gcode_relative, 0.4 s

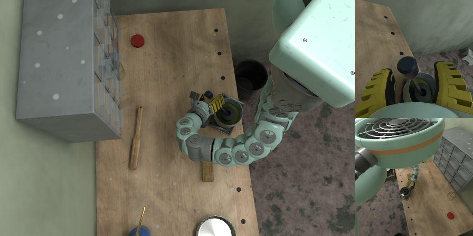R 233 -157 1037, -90 -7 -43, -33 76 55, 57. Camera 565 -49 1980, -20 -16 -97, -64 77 1

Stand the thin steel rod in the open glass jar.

G91 G1 X-2.4 Y-7.3 Z0.3 A2.6 B-1.9 C-2.2 S40.3
